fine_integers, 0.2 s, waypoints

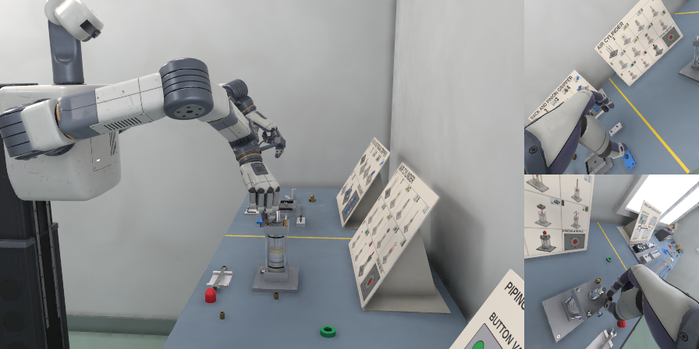R 539 -23 176, 0 0 -100, 53 -85 0, 0, tips 14 36 124, 16 57 125, 7 44 66, -10 41 59, -22 41 53. L 500 370 273, 0 0 -100, -98 17 0, 72, tips 15 -4 124, 23 -90 126, 6 -90 125, -10 -40 66, -21 -39 59. Base. Camera 629 -1146 517, -9 98 -20, 100 9 -1
53850,-2255,17558,-30150,-8699,-64,0,1433,3619,12391,1608,5686,12474,667,4395,6616,-996,4120,5871,-2167,4094,5309,49960,37040,27270,-20188,24042,-9,7175,1489,-354,12440,2333,-9025,12563,585,-9033,12544,-956,-3972,6633,-2097,-3857,5921,0,0,0

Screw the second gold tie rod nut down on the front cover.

53781,-2302,17575,-31309,-1145,21,0,1633,4519,12090,1708,4786,12173,662,4386,6507,-999,4166,5737,-2167,4194,5109,49958,37031,27246,-20188,24044,-26,7164,1497,-291,12442,2423,-9084,12560,579,-9104,12542,-959,-3976,6648,-2091,-3897,5844,-4,24,-2
